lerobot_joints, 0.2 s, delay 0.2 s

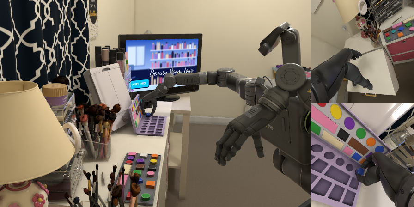R joints 92 95 -85 81 88 -45 7, 461 -672 32, 4 -1 -100, 94 -34 4, 13, tips 15 27 124, 16 66 125, 6 45 64, -10 42 57, -22 41 52. L joints 115 74 -65 124 85 -94 48, 444 306 228, 0 0 -100, -100 0 0, 96, tips 15 12 123, 21 -106 124, 4 -106 125, -13 -107 122, -28 -104 102. Torso joints 144. Camera 837 956 568, -24 -93 -28, -97 24 3
{"right_j1.pos": 92.1, "right_j2.pos": 95.5, "right_j3.pos": -85.0, "right_j4.pos": 80.6, "right_j5.pos": 87.7, "right_j6.pos": -45.0, "right_j7.pos": 6.8, "right_grip.pos": 13, "right_thumb_x.pos": 15.4, "right_thumb_y.pos": 27.3, "right_thumb_z.pos": 124.0, "right_index_x.pos": 15.5, "right_index_y.pos": 65.8, "right_index_z.pos": 125.3, "right_middle_x.pos": 6.3, "right_middle_y.pos": 44.6, "right_middle_z.pos": 64.2, "right_ring_x.pos": -10.5, "right_ring_y.pos": 41.9, "right_ring_z.pos": 57.1, "right_little_x.pos": -21.9, "right_little_y.pos": 41.2, "right_little_z.pos": 52.2, "left_j1.pos": 114.7, "left_j2.pos": 74.1, "left_j3.pos": -65.3, "left_j4.pos": 123.9, "left_j5.pos": 84.6, "left_j6.pos": -93.9, "left_j7.pos": 48.1, "left_grip.pos": 100, "left_thumb_x.pos": 15.1, "left_thumb_y.pos": 12.0, "left_thumb_z.pos": 123.1, "left_index_x.pos": 21.1, "left_index_y.pos": -105.7, "left_index_z.pos": 124.2, "left_middle_x.pos": 4.0, "left_middle_y.pos": -106.2, "left_middle_z.pos": 125.3, "left_ring_x.pos": -12.5, "left_ring_y.pos": -106.9, "left_ring_z.pos": 121.6, "left_little_x.pos": -28.2, "left_little_y.pos": -104.4, "left_little_z.pos": 102.2, "t1.pos": 143.7}

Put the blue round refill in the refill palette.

{"right_j1.pos": 91.6, "right_j2.pos": 95.7, "right_j3.pos": -85.6, "right_j4.pos": 81.1, "right_j5.pos": 87.5, "right_j6.pos": -44.0, "right_j7.pos": 7.3, "right_grip.pos": 0, "right_thumb_x.pos": 14.4, "right_thumb_y.pos": 31.3, "right_thumb_z.pos": 123.0, "right_index_x.pos": 16.3, "right_index_y.pos": 60.5, "right_index_z.pos": 123.6, "right_middle_x.pos": 6.3, "right_middle_y.pos": 44.6, "right_middle_z.pos": 64.1, "right_ring_x.pos": -10.7, "right_ring_y.pos": 42.1, "right_ring_z.pos": 56.9, "right_little_x.pos": -21.3, "right_little_y.pos": 40.3, "right_little_z.pos": 52.8, "left_j1.pos": 114.7, "left_j2.pos": 74.1, "left_j3.pos": -65.3, "left_j4.pos": 123.9, "left_j5.pos": 84.6, "left_j6.pos": -93.9, "left_j7.pos": 48.1, "left_grip.pos": 100, "left_thumb_x.pos": 15.1, "left_thumb_y.pos": 12.0, "left_thumb_z.pos": 123.1, "left_index_x.pos": 21.1, "left_index_y.pos": -105.7, "left_index_z.pos": 124.2, "left_middle_x.pos": 4.0, "left_middle_y.pos": -106.2, "left_middle_z.pos": 125.3, "left_ring_x.pos": -12.5, "left_ring_y.pos": -106.9, "left_ring_z.pos": 121.6, "left_little_x.pos": -28.2, "left_little_y.pos": -104.4, "left_little_z.pos": 102.2, "t1.pos": 143.7}
